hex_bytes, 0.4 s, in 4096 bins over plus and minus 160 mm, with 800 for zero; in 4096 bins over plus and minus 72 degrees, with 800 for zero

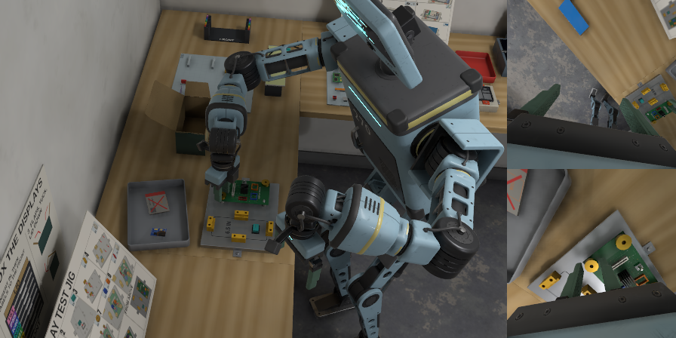R -26 1380 1265, 0 100 0, 52 0 86, 31. L 144 1124 831, 0 100 0, -53 0 85, 110. Base. Camera 1430, 3 71 70, 100 -5 0

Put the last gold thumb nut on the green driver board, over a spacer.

8008026E08008007E5B74800800800800800800000800800800
